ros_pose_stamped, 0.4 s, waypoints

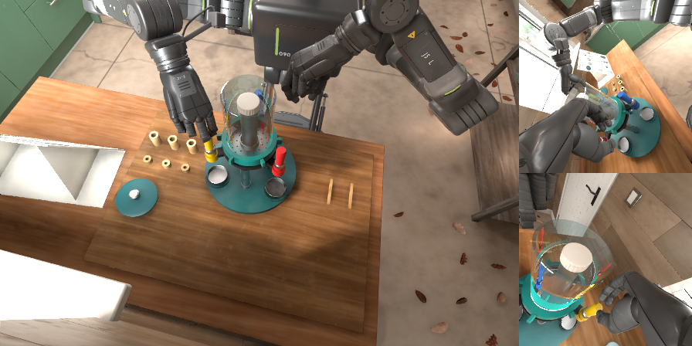R 506 -158 265, 0 0 -100, 79 61 0, 14, tips 15 32 124, 23 61 125, 6 61 125, -10 41 66, -22 40 59. L 393 37 293, 13 2 -99, -23 97 -1, 20, tips 15 -29 124, 24 -65 125, 6 -64 125, -10 -40 66, -21 -39 59. Base. Camera 828 25 755, -44 -8 -89, -21 98 1
right_pose: {position: {x: 0.5058, y: -0.1578, z: 0.2648}, orientation: {x: -0.442, y: -0.897, z: 0.000, w: 0.001}}
right_gripper: {position: 0.0135}
right_thumb: {thumb_x: 0.0151, thumb_y: 0.0325, thumb_z: 0.1240}
right_index: {index_x: 0.0233, index_y: 0.0612, index_z: 0.1250}
right_middle: {middle_x: 0.0059, middle_y: 0.0608, middle_z: 0.1247}
right_ring: {ring_x: -0.0102, ring_y: 0.0406, ring_z: 0.0659}
right_little: {little_x: -0.0216, little_y: 0.0395, little_z: 0.0592}
left_pose: {position: {x: 0.3927, y: 0.0365, z: 0.2933}, orientation: {x: -0.117, y: 0.991, z: 0.002, w: 0.068}}
left_gripper: {position: 0.0200}
left_thumb: {thumb_x: 0.0147, thumb_y: -0.0295, thumb_z: 0.1243}
left_index: {index_x: 0.0237, index_y: -0.0647, index_z: 0.1250}
left_middle: {middle_x: 0.0063, middle_y: -0.0642, middle_z: 0.1249}
left_ring: {ring_x: -0.0098, ring_y: -0.0403, ring_z: 0.0660}
left_little: {little_x: -0.0215, little_y: -0.0389, little_z: 0.0595}
base: {forward: 0.0000, left: 0.0000, turn_left: 0.000}

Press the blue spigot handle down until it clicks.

right_pose: {position: {x: 0.5062, y: -0.1596, z: 0.2641}, orientation: {x: -0.442, y: -0.897, z: 0.000, w: 0.002}}
right_gripper: {position: 0.0136}
right_thumb: {thumb_x: 0.0150, thumb_y: 0.0317, thumb_z: 0.1242}
right_index: {index_x: 0.0232, index_y: 0.0611, index_z: 0.1250}
right_middle: {middle_x: 0.0059, middle_y: 0.0608, middle_z: 0.1251}
right_ring: {ring_x: -0.0102, ring_y: 0.0407, ring_z: 0.0661}
right_little: {little_x: -0.0214, little_y: 0.0397, little_z: 0.0589}
left_pose: {position: {x: 0.3455, y: -0.0462, z: 0.2855}, orientation: {x: 0.061, y: 0.993, z: -0.007, w: 0.098}}
left_gripper: {position: 0.0204}
left_index: {index_x: 0.0236, index_y: -0.0645, index_z: 0.1249}
left_middle: {middle_x: 0.0063, middle_y: -0.0641, middle_z: 0.1250}
left_ring: {ring_x: -0.0099, ring_y: -0.0407, ring_z: 0.0658}
left_little: {little_x: -0.0212, little_y: -0.0395, little_z: 0.0589}
